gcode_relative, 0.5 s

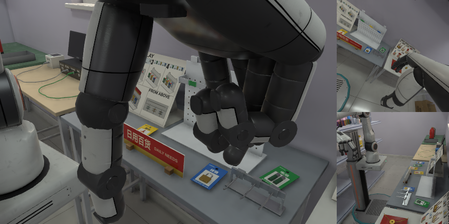R 51 -449 403, -1 1 -100, 97 -25 -1, 108, tips 22 2 177, 33 132 178, 9 130 178, -14 57 94, -30 56 85. Base. Camera -104 -550 542, 73 53 -43, 59 -81 1

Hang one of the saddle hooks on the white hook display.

G91 G1 X108.3 Y15.7 Z-35.3 A0.0 B-0.1 C-21.1 S67.2
M100 (thumb) -0.1 15.4 0.0
M100 (index) 0.0 -18.6 0.2
M100 (middle) 0.0 -19.8 0.1
